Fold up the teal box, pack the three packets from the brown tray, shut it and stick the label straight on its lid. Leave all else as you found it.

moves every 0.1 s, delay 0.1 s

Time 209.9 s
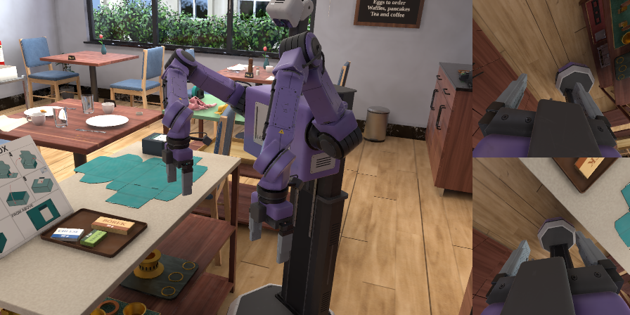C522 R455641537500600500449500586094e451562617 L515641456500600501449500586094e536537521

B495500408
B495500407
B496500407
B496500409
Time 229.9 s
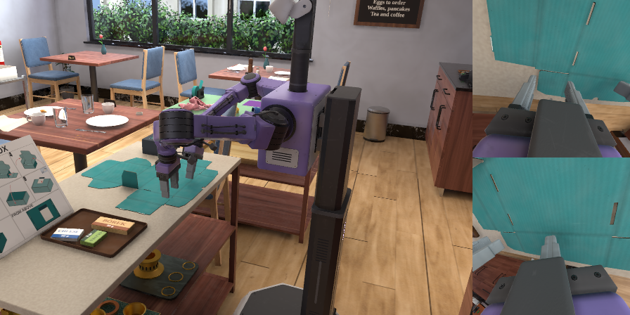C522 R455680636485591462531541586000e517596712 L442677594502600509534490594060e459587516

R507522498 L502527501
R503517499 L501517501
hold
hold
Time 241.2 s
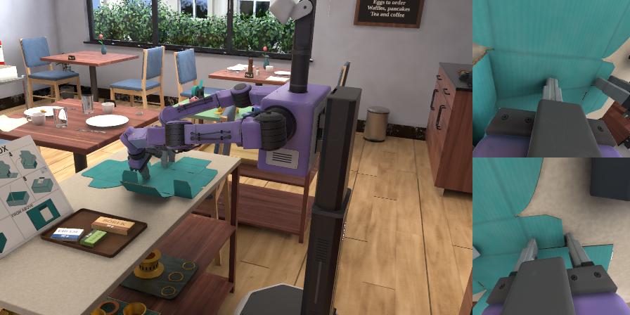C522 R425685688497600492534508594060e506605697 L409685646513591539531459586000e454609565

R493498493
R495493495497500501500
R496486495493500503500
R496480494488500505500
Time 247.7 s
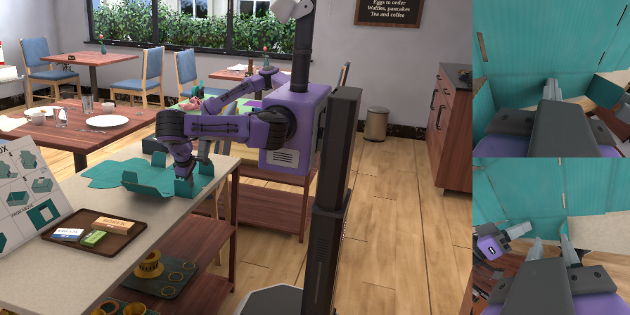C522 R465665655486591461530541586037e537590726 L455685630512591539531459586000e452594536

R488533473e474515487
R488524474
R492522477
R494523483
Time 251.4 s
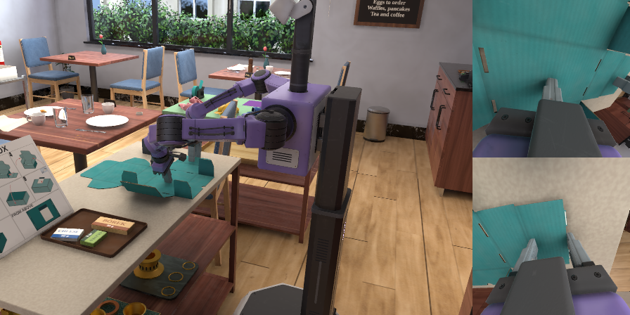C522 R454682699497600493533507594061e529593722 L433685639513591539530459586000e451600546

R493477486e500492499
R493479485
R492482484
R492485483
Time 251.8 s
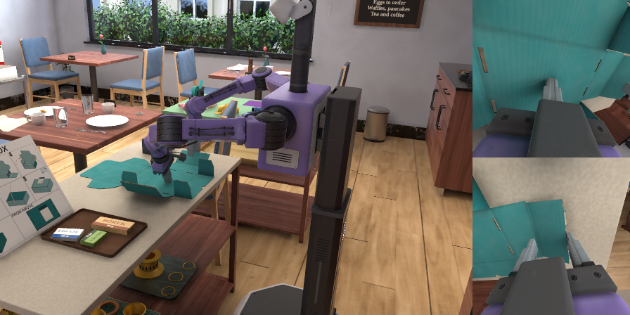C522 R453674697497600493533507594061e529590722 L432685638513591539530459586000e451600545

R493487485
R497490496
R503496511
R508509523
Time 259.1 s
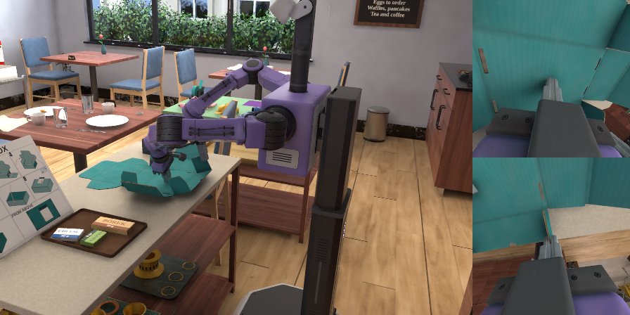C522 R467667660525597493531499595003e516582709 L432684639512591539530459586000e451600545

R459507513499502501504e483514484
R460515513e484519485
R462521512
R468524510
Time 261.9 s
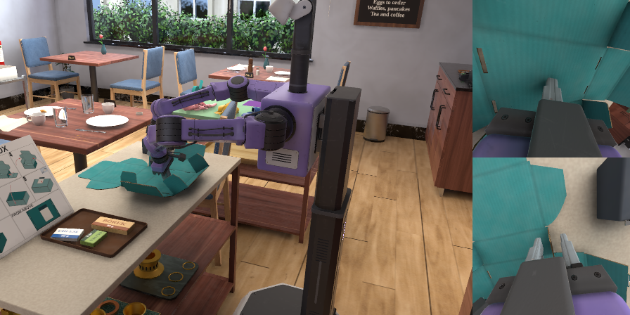C522 R409671680477597508533500595038e502597689 L432685639512591539530459586000e451600545

hold
R499501500500500500494
R499501500
R499501500500500500494
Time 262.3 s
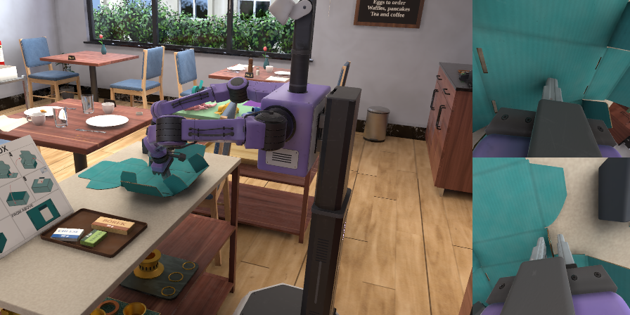C522 R409672681477597508533500595026e502598689 L432685639512591539530459586000e451600545

hold
R499501500500500500494
hold
hold
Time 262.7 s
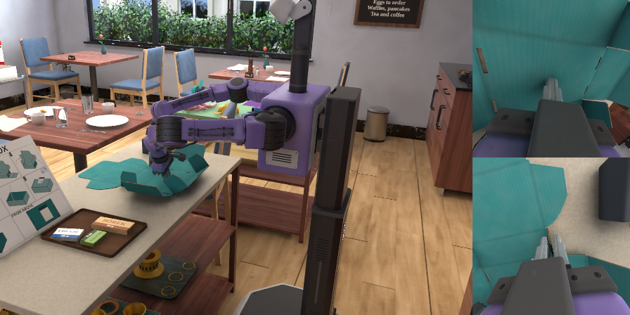C522 R409672681477597508533500595014e501597689 L432685639512591539530459586000e451600545

R495500500500498500500
R492500500500497500496
R492501500
R495501501500499500497
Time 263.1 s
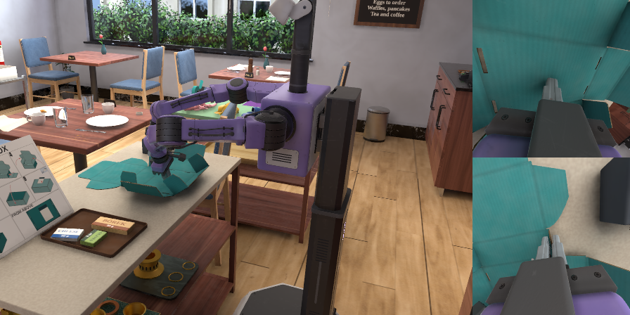C522 R408672680477597507531500595009e501598688 L432685639512591539530459586000e451600545

hold
R499501502500500500497
R502497499502500503500
R507492496503500506500
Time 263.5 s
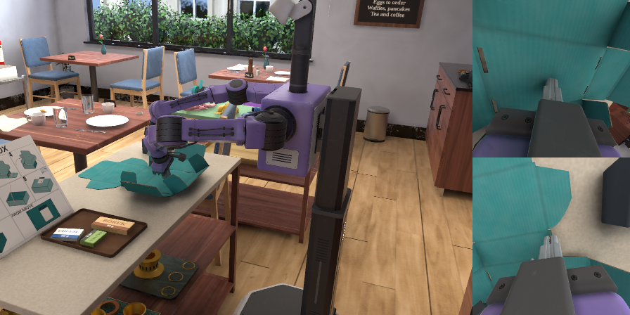C522 R407672680476597507530501595002e501599686 L432685639512591539530459586000e451600545

R515487492504500508500
R523484489503500508500
R529484486501499505504e520467528
R534486483499499501500e519473524
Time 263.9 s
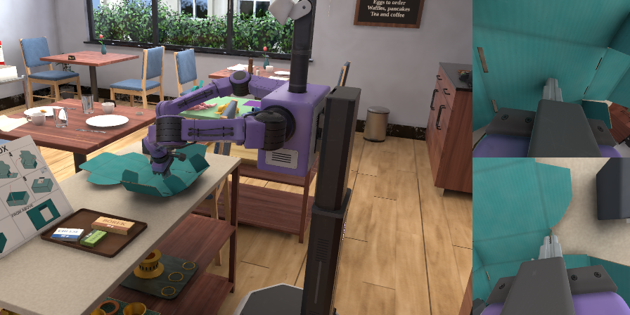C522 R411669679467594512531499595002e504591694 L432685639513591539530459586000e451600545

R535492483498499499504e518479521
R536497482e516482517
R536504483e514485514
R536510483e512490512
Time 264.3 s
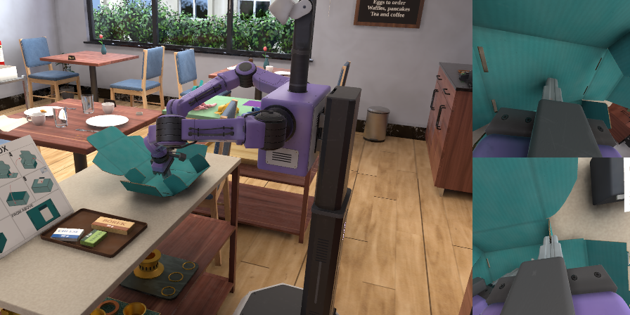C522 R421666676465593512532500595003e510583701 L433685639513591539530459586000e451600546

R534516483e510494510
R532522485e506498507
R526525486e503503505
R521525489
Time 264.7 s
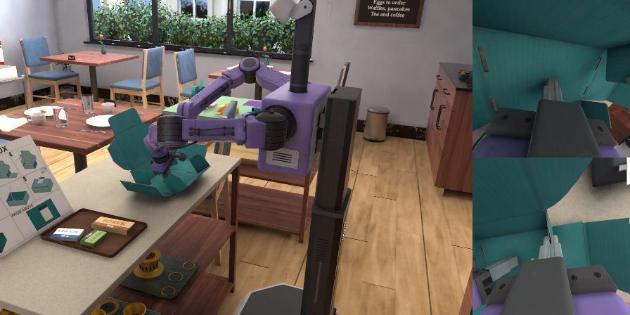C522 R431668672465593512532500595003e513579704 L433685639513591539530459586000e451600546

R513520492
hold
R502510496
R500508497499498497500
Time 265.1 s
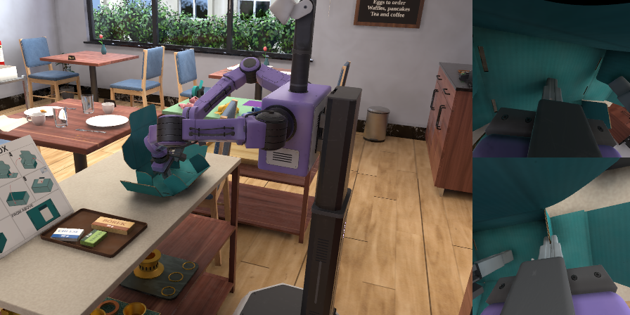C522 R436672671465593511532500595003e514579705 L433685639513591539530459586000e451600546

hold
hold
hold
R501506498
R502506498 L499505498
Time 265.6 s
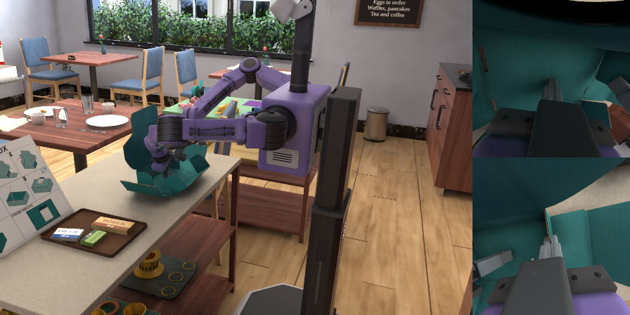C522 R436673670466593511532500595002e514579705 L433685639513591539530459586000e451600546

R503506499 L499495494498499501500
L498481490496499503500
L497461483494498505500e501468486
L497442479493499507540e503459481
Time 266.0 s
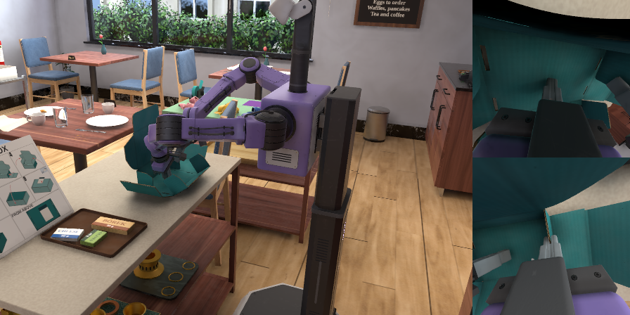C522 R437673670466593511531500595002e514579706 L432684638512592538530460587000e451598545

L500436474492505509540
L502439472492513510540
L506454472492523509523
L509471474493532508500e505485483
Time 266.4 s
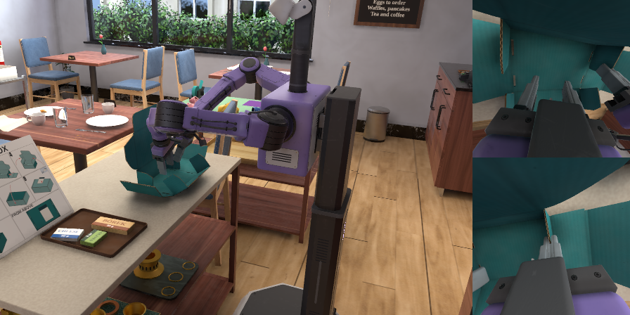C522 R437673670466593511531500595002e514579706 L432666631505595531536470588050e452585538

L512484476493538508500e502498488
L512491477494542507500
L513494478494543507500
L512495478494543507500
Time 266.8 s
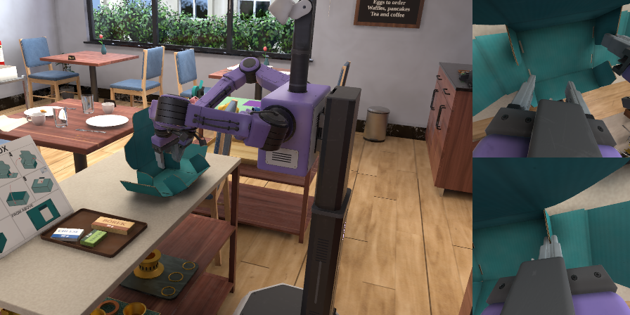C522 R437673670466594511531500595002e514579706 L436658623506597522567480571062e454582533

L512496479494543507500
L511496479494542507500e501502493
L511496479494542507500e501503492
L511496479494542507500e502502489
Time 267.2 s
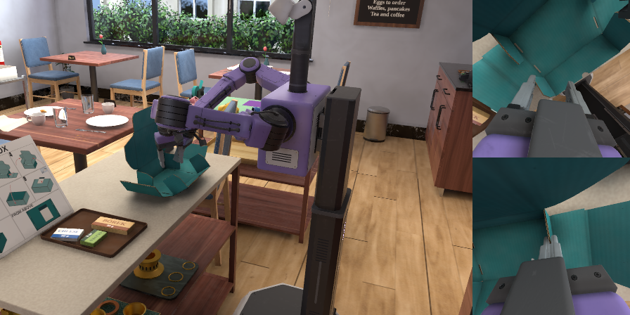C522 R437673670466594511531500595002e514579706 L440656617507599512593490535062e454582530

L511496479494542507500e502501490
L510499479494541507500e502502490
L508511483495534505500
L505525488496525504500
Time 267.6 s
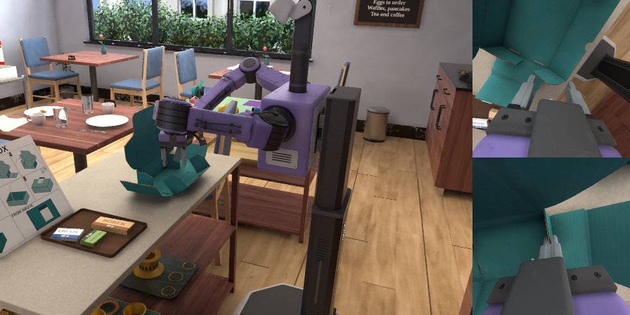C522 R437673670466594511531500595002e514579706 L444655610503600504600498491062e455583527

L502534493498515502500
L499536497
L494527501
L488516504e497511507
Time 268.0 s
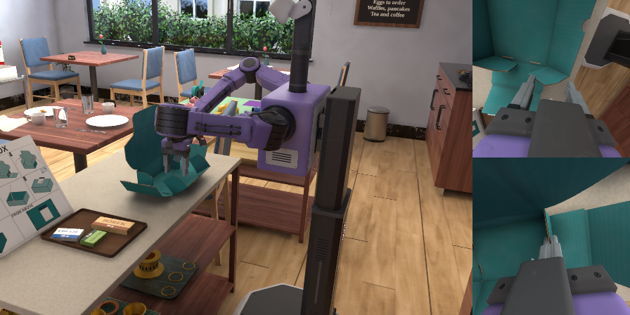C522 R437673670466594511531500595002e514579706 L445663607500600500595500468062e455586526

L482504507
L478497508
L476495509
L475496510
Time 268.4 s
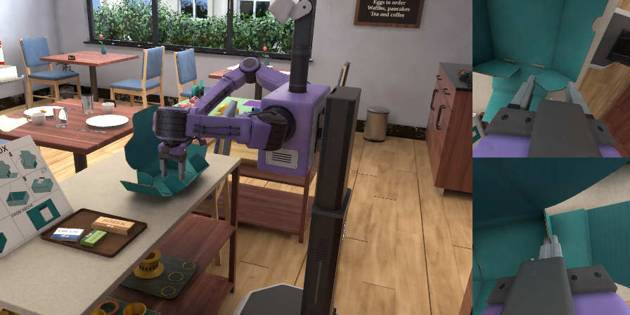C522 R437673670466594511531500595002e514579706 L441666608500600500595500468062e454589529

L474498511
L474500512
L474503512e497507514
L475506512
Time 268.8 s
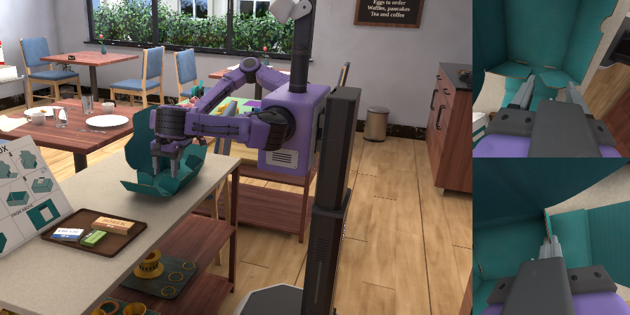C522 R437673670466593511531500595002e514579706 L433665611501600500595499468062e453589533

L478509511
L481510509500500501504
L487508507
L492507505
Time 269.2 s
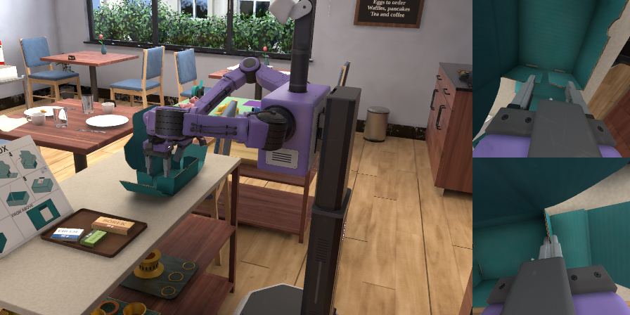C522 R437673670466594511531500595002e514579706 L426667614501600500595499468065e452591537

hold
L496506502
hold
hold
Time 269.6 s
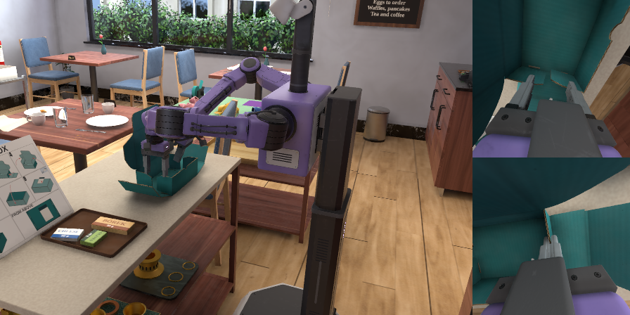C522 R437673670466594511531500595002e514579706 L425667615500600500595500468066e451591539

hold
hold
R500504499500499499512
hold
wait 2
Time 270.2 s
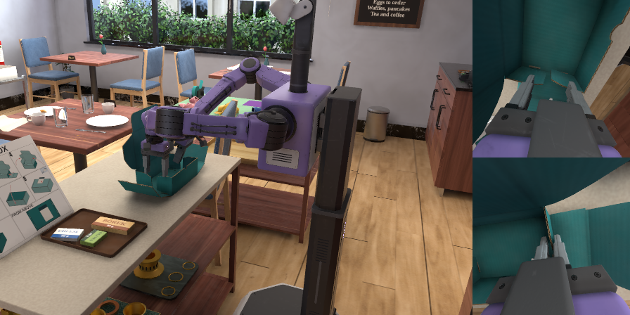C522 R437674670467594511530500595014e514579706 L424667616500600500595500468066e451591539

R501495499
R504484497500501499500
R511469498499503499500e513480505
R518455500498504498500e523474511
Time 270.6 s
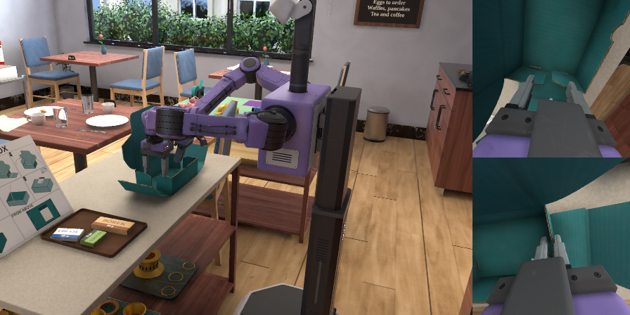C522 R438673670467594511530500595014e515578706 L424667616499600500595501468066e451591539

R523453514494503496500e535479523
R526461534489501493500e544492534
R527475553484500489500e550507541
R526485566481499487500e550519541
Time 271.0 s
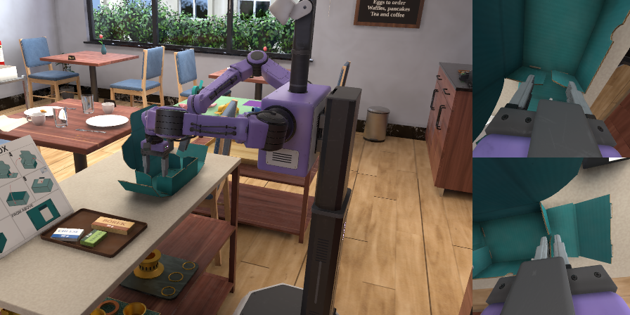C522 R444659673470595507533503594014e523572712 L424667616499600500595501468066e451591539

R525493571480498487500e545525535
R525499572480498487500e537528528
R522512564481498490500
R517529548484498493500
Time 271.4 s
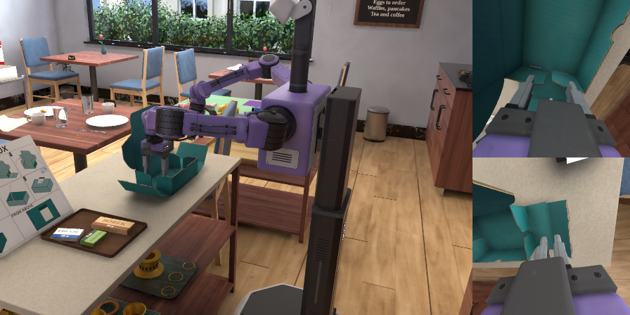C522 R451655693483598488533517593014e537578724 L424667616499600500595501468066e451591539

R510541531487499497500
R505543517492499499500
R500532502494500501500
R494516487495500502500
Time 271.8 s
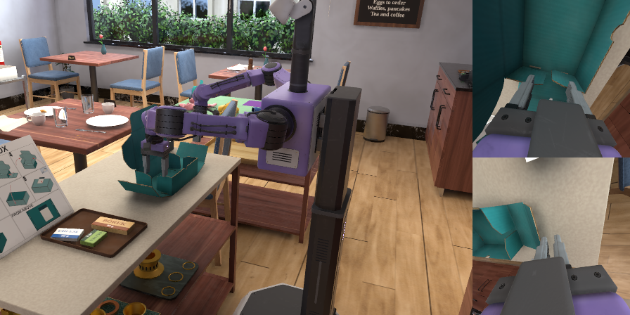C522 R455665706490596473533529590014e540587727 L424667616499600500595501468066e451591539

R488501473494500503500
R484492465492500504500e494504498
R483488463489500504516
R484489465486500506500
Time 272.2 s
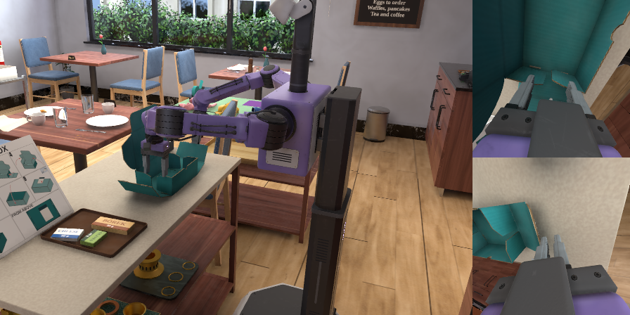C522 R454668700488594467532535588014e539589727 L424667616499600500595501468066e451591539

R485494467484500506525
R486502469485500506500
R486507469487500505521
R486508468490500504500
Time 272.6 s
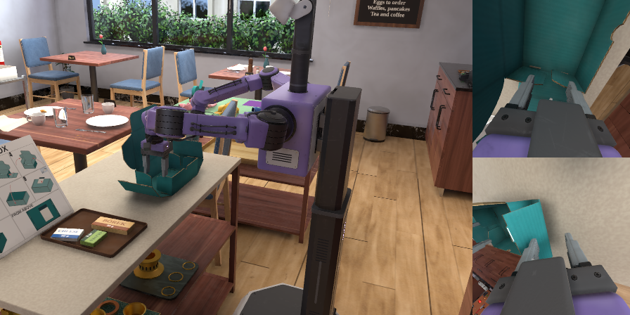C522 R450665690483587453530550581055e538592727 L424667616499600500595501468066e451591539

R485505465494500502496
R483500462499500500500e482502491
R483499461505500497488e475493486
R483499462512500495500e469483480
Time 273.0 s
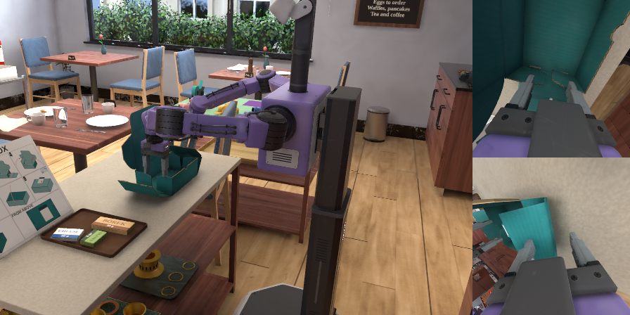C522 R446666679480582446528558577072e534594725 L424667616499600500595501468066e451591539

R485503466517500493494
R487508470521500491500
R490513478525500491495
R492515487531501491500
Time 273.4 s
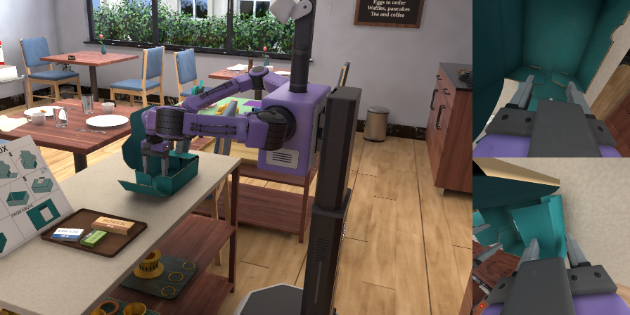C522 R442666668485590458531544584054e524588718 L424667616499600500595501468066e451591539

R494517496534502497500
R495517502533503506500e475467459
R496518506529503514494e485469467
R497518508524502520500e491471471
